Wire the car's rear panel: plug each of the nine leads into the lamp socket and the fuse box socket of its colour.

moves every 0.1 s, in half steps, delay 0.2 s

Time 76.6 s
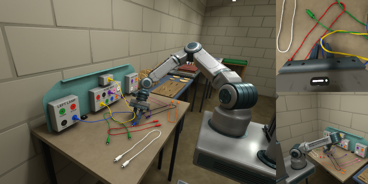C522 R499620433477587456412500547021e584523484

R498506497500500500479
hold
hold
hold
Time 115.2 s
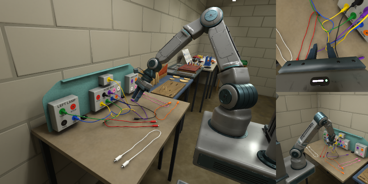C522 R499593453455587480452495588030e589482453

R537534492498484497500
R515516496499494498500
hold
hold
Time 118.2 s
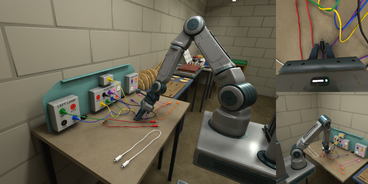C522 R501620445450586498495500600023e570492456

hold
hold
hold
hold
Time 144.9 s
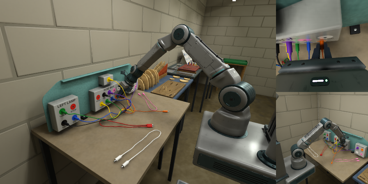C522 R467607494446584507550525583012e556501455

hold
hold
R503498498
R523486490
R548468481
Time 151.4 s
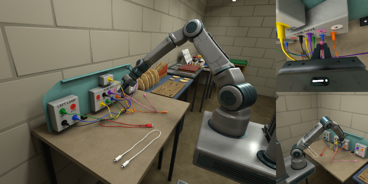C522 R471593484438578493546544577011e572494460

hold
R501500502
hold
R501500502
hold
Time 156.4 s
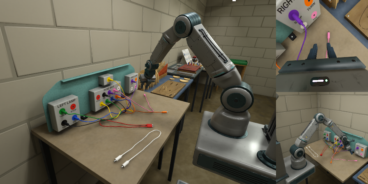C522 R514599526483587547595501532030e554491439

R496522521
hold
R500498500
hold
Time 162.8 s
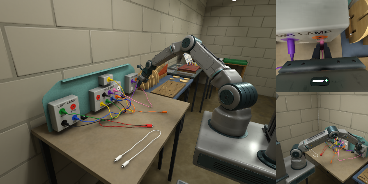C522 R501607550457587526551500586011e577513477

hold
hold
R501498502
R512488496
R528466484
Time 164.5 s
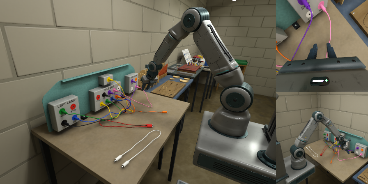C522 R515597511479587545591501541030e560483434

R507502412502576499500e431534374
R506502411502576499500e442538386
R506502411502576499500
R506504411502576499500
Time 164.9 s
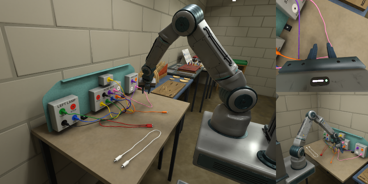C522 R516598495502587549600500495030e546487410

R506504411502576499500
R507506410499576498500
R506508405500574500500
R506508401500574500500
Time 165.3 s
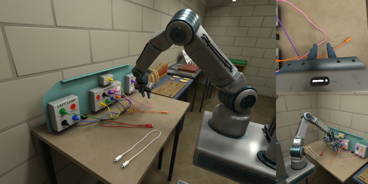C522 R517598477527587542584501446030e537495392

R506510395500576500500
R506512391499576498500
R507516385500572500500
R505518384500564500500
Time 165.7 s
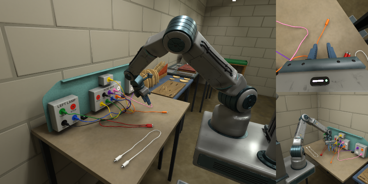C522 R518600457544587523546501411030e534501383

R503524400498542501500
R503528428497520500500
R503520460
R501508484
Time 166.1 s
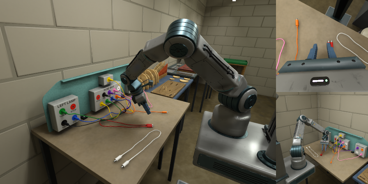C522 R518604435550587503505500400030e534503376

hold
hold
hold
R524514502500496500490
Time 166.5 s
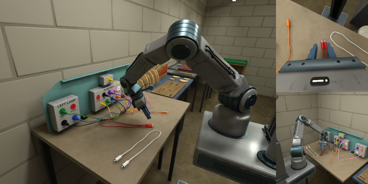C522 R519606430550587501502500400030e534504374

R548526504501494502500
R557536502500494500500
R544540502500496500500
R528542504
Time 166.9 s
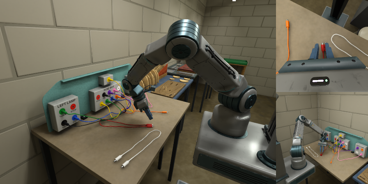C522 R523609430550587502504500400020e535503373

R516538501
R507532500
R500528500
R487518500
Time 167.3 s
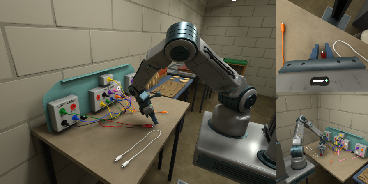C522 R529617430550587503506500400020e533506373

R474506499
R469500498
R469500498
R468500497
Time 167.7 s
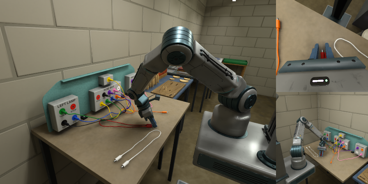C522 R527621430550587503506500400020e530509374

R466500498
R468500497
R470500497
R480500497
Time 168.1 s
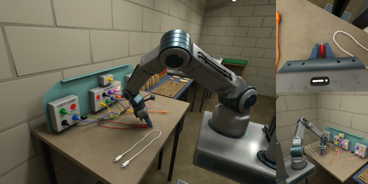C522 R521620430550587503506500400020e529511374

R493500500
R508502501
R518504501500500500480
R517504500
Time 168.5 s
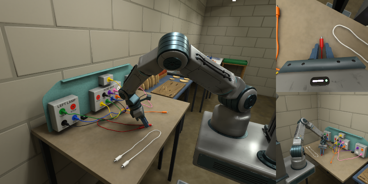C522 R517621429550587503506500400020e528513374

hold
hold
hold
hold
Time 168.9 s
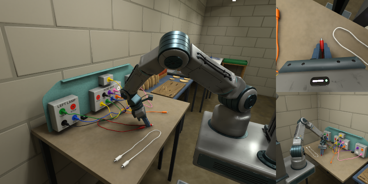C522 R519621429549587503506500400012e529512374

R501498502500498500500
R495476504500488500500
R483450508500474500500
R467436510500454500500
R455438514502438499500
R448446517502430499500
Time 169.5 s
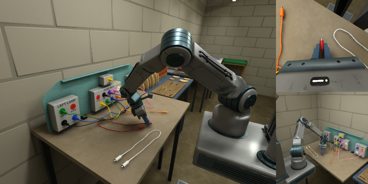C522 R518616430549587507514500401012e531509373

R446454518500428500500
R446462518500428500500
R446468515500428500500
R448470514500428500500
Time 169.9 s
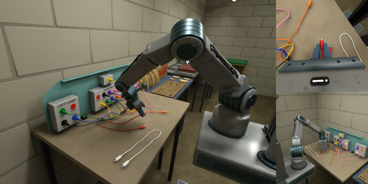C522 R508605433541587528556500417012e537502369

R449472516500428500500
R448474517500426500500
R446478515500428500500
R446478515500428500500
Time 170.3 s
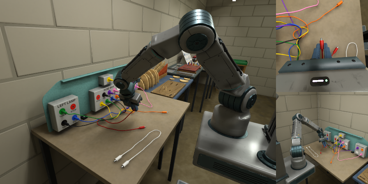C522 R497599436523587545589500455012e542497369

R446480515500428500500
R445480516498428501500
R442480516498428501500
R440482517498428501500
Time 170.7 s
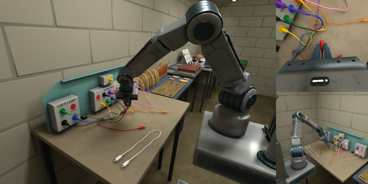C522 R487594440498587550600500504012e547490373

R439484516500428500500
R433486518500428500500
R428486521498430501500
R420492527498436501500
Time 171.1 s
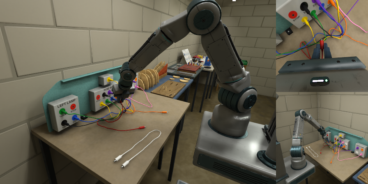C522 R475591443474587543586500552012e550484386

R416500531498448501500
R427518530500468500500
R445530524
R471524514
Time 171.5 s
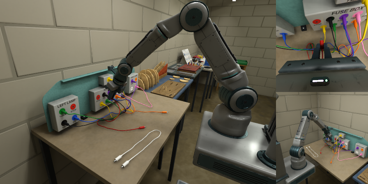C522 R460589448459587528556500583012e549484407

R489510506
hold
hold
hold
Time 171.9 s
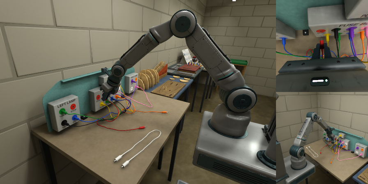C522 R452593452457586526551500586012e544489413

R488500507497500500500
R477500512
R472500516
R478502514
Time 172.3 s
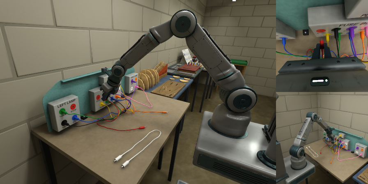C522 R452593452457587526551500586012e543490413

R483498510
R483500510501500502500
R483500510
R483500510502500503500
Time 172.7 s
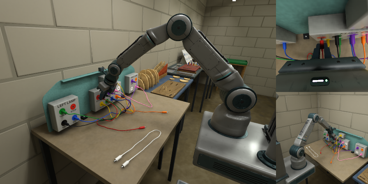C522 R447593455457587525551501586012e541493416

R484500509
hold
hold
R489500506
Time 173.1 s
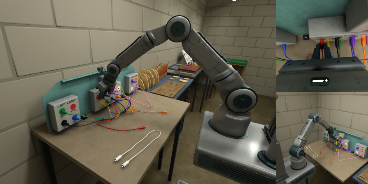C522 R446593456457587525551500586012e540494417

hold
R486498508
R482498509501500504500
R480498510
R482498509502500506500
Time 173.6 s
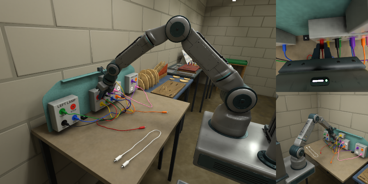C522 R445593456457587525551500586012e540494417

hold
hold
R492500503502500503500
R500500500501500502500
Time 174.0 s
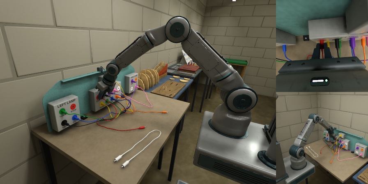C522 R445593456458587525551500586012e539495417

R502500499
R502500499
hold
hold
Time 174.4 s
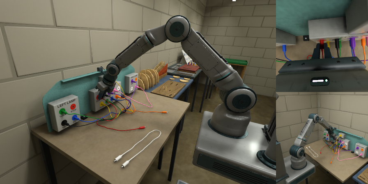C522 R445593456457587526551500586012e540494416

hold
R502500499499500498511
hold
hold
hold
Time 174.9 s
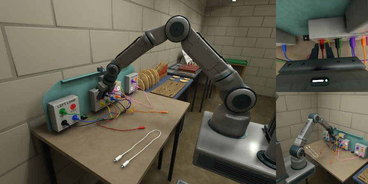C522 R445593456458587525551500586023e540494416

R503498498
R520484490
R542470476501504502500
R566468465501518502500
R580482457500538500500
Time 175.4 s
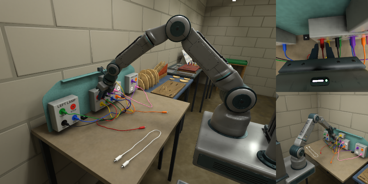C522 R447592455458587525551500586023e541493416

R580496460499556498500
R572504466500568500507
R564508472502572499500
R560510473502574499500
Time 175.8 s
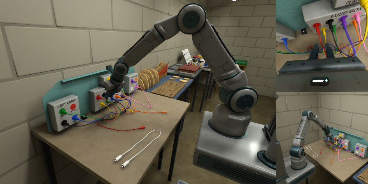C522 R461588447464587534569501572023e547485400

R556512475502574499500
R555512476502574499500
R552512476502572499500
R552514476500572500500
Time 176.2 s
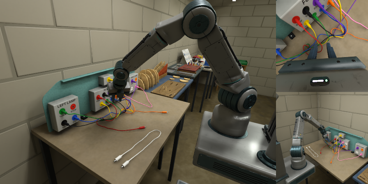C522 R473590441484587547595501530030e546488381

R552514476500572500500
R552516476500572500500
R554516475502572499500
R552518473502572499500
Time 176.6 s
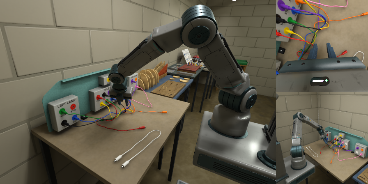C522 R483593436509587549598501481030e543494372

R554520472500572500500
R557524470500572500500
R562528469500572500500
R563532468500568500500
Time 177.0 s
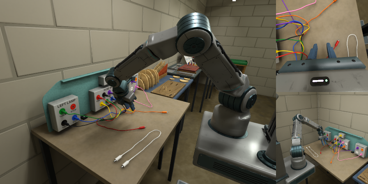C522 R494597431531587539577501436030e539500368

R555538474499550498500
R543540478499530498500
R523528488500514500500
hold
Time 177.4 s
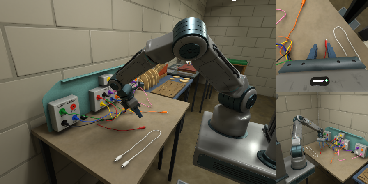C522 R506603424545587521541501409030e537503367

R500500500
hold
R500500500
R502514499
